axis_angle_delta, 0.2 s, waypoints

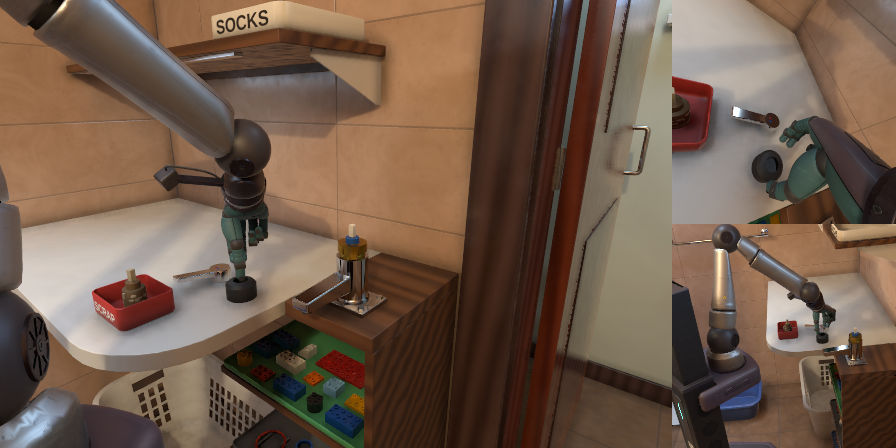R 480 -81 62, 0 0 -100, 95 30 0, 61, tips 15 9 124, 24 85 126, 7 84 126, -10 40 66, -21 39 60. Base. Camera -158 -273 327, 96 4 -29, 4 -100 -1

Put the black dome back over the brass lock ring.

position: -0.1 0.0 -1.6; gripper: 6.1; thumb: 0.0 -0.1 0.0; index: 0.0 0.0 0.0; middle: 0.0 0.0 0.0; ring: 0.0 0.0 -0.1; little: 0.0 0.0 0.0
base: 0.0 0.0 0.0
